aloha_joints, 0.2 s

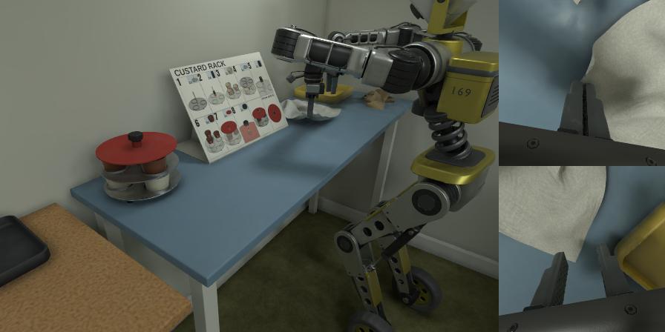R joints 95 32 -96 86 -85 88 -11, 500 -148 84, 0 0 -100, 90 -44 0, 34. L joints 102 28 -109 103 -82 75 -68, 421 88 52, 0 0 -100, 65 -76 0, 2. Torso joints 350. Base. Camera -344 1077 463, 66 -59 -46, -66 -75 0
[1.781, 0.490, -1.904, 1.794, -1.435, 1.310, -1.184, 0.02, 1.657, 0.566, -1.668, 1.493, -1.490, 1.527, -0.197, 0.31, 0.350, 0.000, 0.000, 0.000]

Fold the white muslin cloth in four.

[1.784, 0.536, -1.909, 1.848, -1.443, 1.303, -1.175, 0.00, 1.666, 0.567, -1.665, 1.529, -1.484, 1.532, -0.089, 0.31, 0.350, 0.000, 0.000, 0.000]
